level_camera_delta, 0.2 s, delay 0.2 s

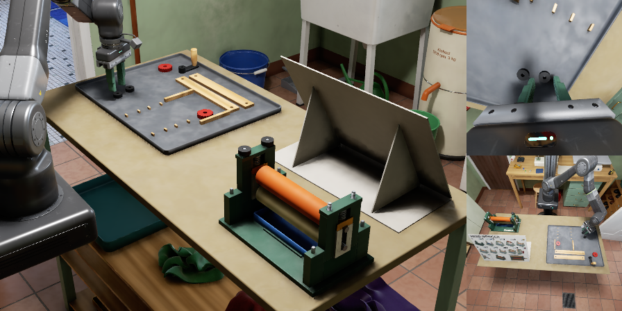R -353 842 1817, 0 100 0, -43 0 -90, 38. Base. Camera 890, -1 51 86, 100 1 0

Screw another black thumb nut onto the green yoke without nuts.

R500529500 B500500500
